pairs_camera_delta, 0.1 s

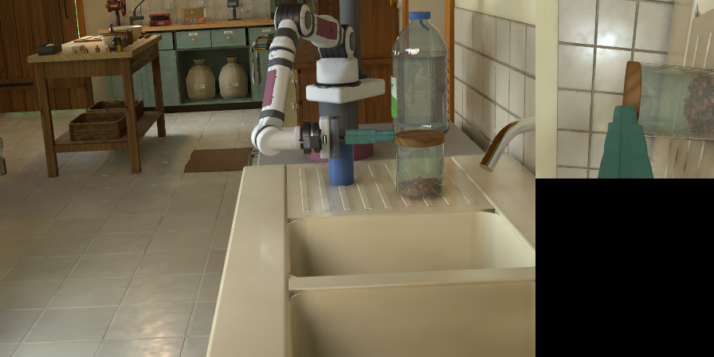R 243 -86 1678, 99 -2 -12, 5 97 24, 0. Camera 1329, -5 -97 -25

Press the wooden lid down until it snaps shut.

position x=-2 y=-9 z=-3 rotation rx=+0.7 ry=-1.2 rz=+4.5 grip=+1
